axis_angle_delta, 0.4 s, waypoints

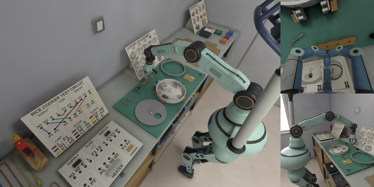R 652 -33 49, 0 -1 -100, 70 71 0, 7, tips 0 -11 132, 10 5 132, -11 6 132. Base. Camera 99 831 967, 39 -54 -74, -79 -62 4

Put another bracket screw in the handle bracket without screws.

position: -3.0 -1.1 3.0; rotation: 0.55 0.83 0.07 0.8; gripper: 0.5; thumb: 0.0 0.0 0.0; index: -0.1 0.0 -0.1; middle: 0.1 0.0 -0.1
base: 0.0 0.0 0.0
